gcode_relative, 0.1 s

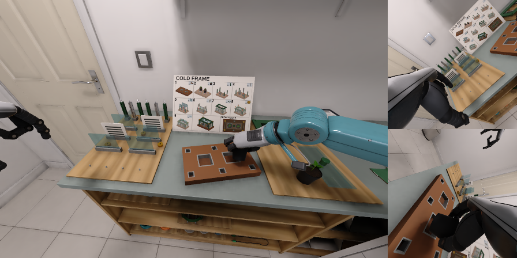R 553 -125 922, 49 -2 -87, 6 100 1, 49, tips 16 12 124, 23 74 126, 6 78 125. L 359 393 1072, 0 0 -100, -100 0 0, 49, tips 15 -3 125, 16 -90 125, 6 -44 75. Base. Head 6 37. Camera 199 9 1272, 79 8 -61, 10 -99 0

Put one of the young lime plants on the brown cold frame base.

T1 G91 G1 X-1.0 Y14.3 Z-0.6 A-0.4 B-3.8 C0.2 S34.3
T2 G91 G1 X0.0 Y0.0 Z0.0 A0.0 B0.0 C0.0 S49.3
